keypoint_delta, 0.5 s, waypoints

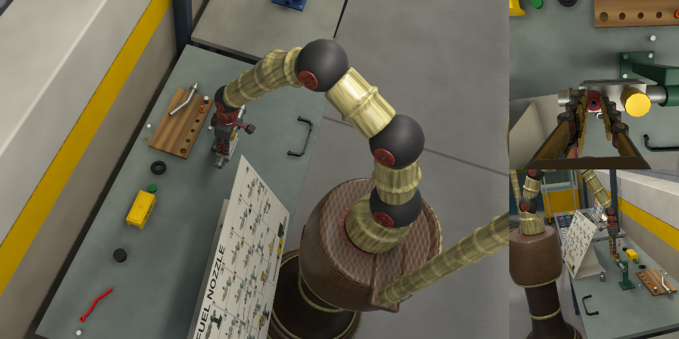R 22 1342 770, -1 100 0, 30 0 95, 20. Base. Camera 1556, 8 89 45, 100 -9 0

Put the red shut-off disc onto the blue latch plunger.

R489492503496499495501499508 B500500500
